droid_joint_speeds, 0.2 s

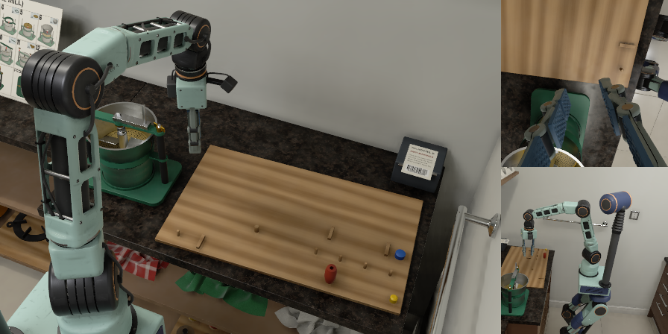R joints -30 14 -34 100 8 68 58, 477 8 1077, 1 0 -100, -90 -43 -1, 39. Torso joints 337. Base. Camera -432 -477 2013, 66 25 -71, 38 -92 2

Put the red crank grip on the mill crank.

[0.45, 0.01, -0.06, 0.24, 0.06, -0.20, -0.93, 0.71, 0.000, 0.000, 0.000, 0.00]
